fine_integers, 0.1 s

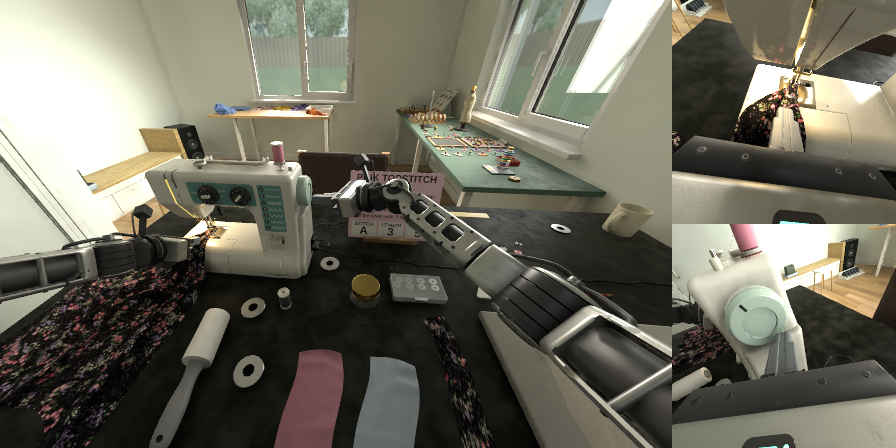R 638 107 202, 33 91 -25, 94 -34 0, 0. L 567 444 93, 87 0 -50, -3 -100 -5, 0. Base. Head 6 34. Camera 127 8 478, 82 8 -56, 10 -99 0
63833,10715,20216,-16757,-11798,-12977,0,56662,44393,9339,-26920,747,-15606,0,0,0,0,1003,6007

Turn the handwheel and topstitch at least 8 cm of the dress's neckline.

64824,11165,20577,-16829,-11818,-12961,33,56724,44468,9140,-26951,746,-15573,22,16,4,2,999,5992
